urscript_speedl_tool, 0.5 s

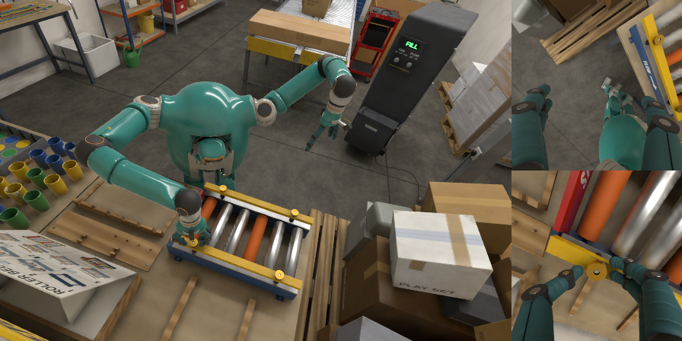R -114 786 372, -1 100 0, 98 1 21, 37, tips 0 -28 145, 12 26 146, -12 26 146. L 333 593 727, 0 100 0, -78 0 -62, 126, tips 0 75 145, 12 -74 147, -12 -74 147. Base. Camera 930, 9 73 67, 99 -12 0

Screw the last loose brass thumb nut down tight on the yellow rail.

speedl(in_tool([0.000, -0.001, -0.110, 0.00, 0.00, 0.00]), a=5) # right
rq_move(182) # right
set_thumb([0.000, 0.000, 0.000]) # right
set_index([0.000, -0.001, -0.002]) # right
set_middle([0.000, 0.000, 0.000]) # right
speedl(in_tool([0.000, 0.000, 0.000, 0.00, 0.00, 0.00]), a=5) # left
rq_move(0) # left
set_thumb([0.000, 0.000, 0.000]) # left
set_index([0.000, 0.000, 0.000]) # left
set_middle([0.000, 0.000, 0.000]) # left
set_base([0.000, 0.000, 0.000])
